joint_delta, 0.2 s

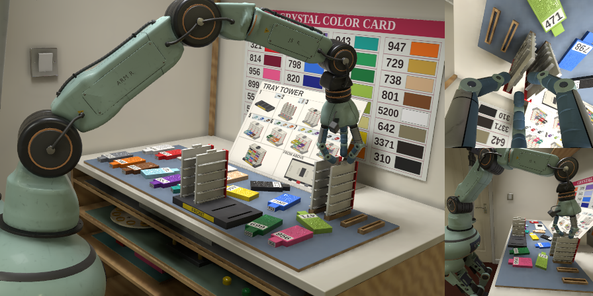R joints 22 37 63 9 59 -115, 623 -227 169, 25 -1 -97, 0 100 -1, 31, tips 0 -23 147, 20 12 147, -20 12 147. Torso joints 272. Base. Camera -467 -1009 527, 64 72 -26, 76 -65 5

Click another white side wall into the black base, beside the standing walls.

R500509506509484490501t500500500i500500500m500500500
